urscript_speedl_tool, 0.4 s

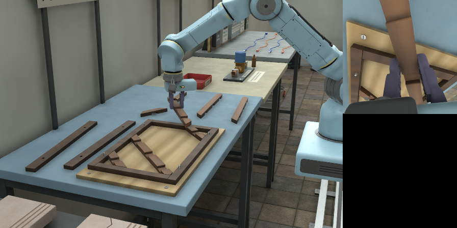R 4 454 1428, 0 100 0, 98 0 19, 23. Base. Camera 530, 0 32 95, 100 1 0

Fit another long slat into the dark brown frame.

speedl(in_tool([-0.221, -0.113, 0.010, -0.01, 0.01, -0.36]), a=5)
rq_move(255)
set_base([0.000, 0.000, 0.000])
